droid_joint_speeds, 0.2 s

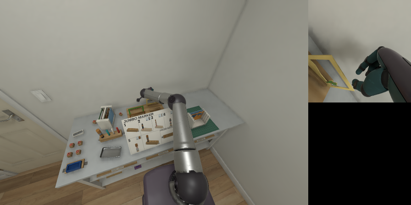R joints 7 78 46 51 67 -48 -137, 830 36 153, 21 -58 -79, 97 23 9, 3, tips 15 34 124, 16 61 125, 6 43 74, -10 40 66, -22 39 59. Torso joints 810. Base. Camera 25 142 856, 70 -11 -71, -15 -99 0

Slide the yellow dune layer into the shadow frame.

[0.02, -0.01, 0.00, 0.02, 0.00, 0.01, 0.00, 0.96, 0.000, 0.000, 0.000, 0.000, 0.000, 0.000, 0.000, 0.000, 0.000, 0.000, 0.000, 0.000, 0.000, 0.000, 0.000, 0.000, 0.000, 0.000, 0.00]
